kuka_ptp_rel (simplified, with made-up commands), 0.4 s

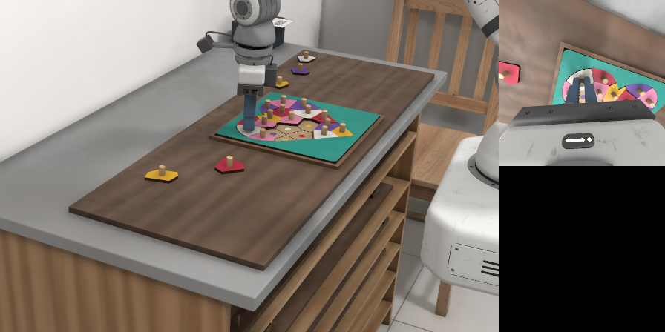R joints 14 38 109 0 32 -35, 555 -124 37, 1 0 -100, 35 -94 0, 9. Torso joints 442. Camera 41 1165 617, 33 -84 -44, -92 -39 4

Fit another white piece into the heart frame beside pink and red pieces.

PTP_REL {A1 -0.01, A2 0.13, A3 -0.01, A4 0.01, A5 -0.16, A6 0.00}
GRIP(20.1)
